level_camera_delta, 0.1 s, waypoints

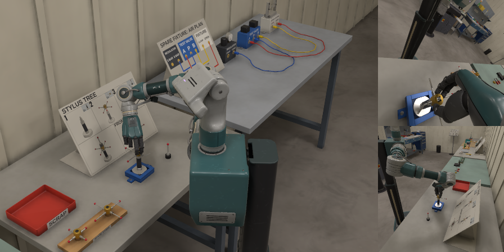R -193 1190 1685, 2 100 0, 21 -1 -98, 19, tips 15 29 124, 24 63 125, 6 62 125, -11 43 56, -22 42 51. Base. Camera 1314, 0 54 84, 100 -1 0

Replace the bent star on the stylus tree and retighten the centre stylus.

R499491500500500500485t500513497i499494498m500493497r501500500l501499501 B500500500
